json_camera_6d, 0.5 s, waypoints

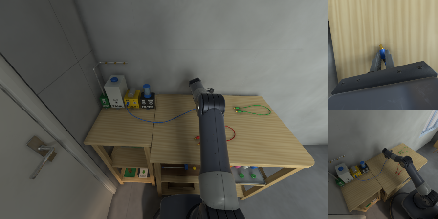R 291 -21 948, 43 61 66, 14 68 -72, 14. Base. Camera 658, 0 -72 -69
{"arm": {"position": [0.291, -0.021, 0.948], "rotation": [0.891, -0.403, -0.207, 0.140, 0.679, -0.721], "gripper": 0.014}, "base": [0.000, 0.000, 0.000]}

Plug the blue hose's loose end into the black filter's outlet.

{"arm": {"position": [0.234, -0.058, 0.898], "rotation": [0.807, -0.590, -0.014, 0.439, 0.616, -0.655], "gripper": 0.000}, "base": [0.000, 0.000, 0.000]}
